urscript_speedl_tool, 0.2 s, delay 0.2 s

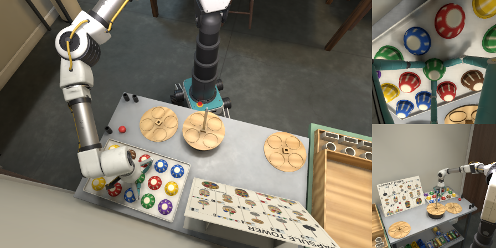R -208 895 155, 0 100 0, -23 0 97, 49, tips 0 -29 168, 27 16 169, -27 16 169. Base. Camera 879, -1 91 41, 100 1 0

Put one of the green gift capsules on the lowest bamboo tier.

speedl(in_tool([0.001, 0.000, -0.047, 0.00, 0.00, 0.00]), a=5)
rq_move(206)
set_thumb([0.000, 0.000, 0.000])
set_index([0.000, 0.000, 0.000])
set_middle([0.000, 0.000, 0.000])
set_base([0.000, 0.000, 0.00])
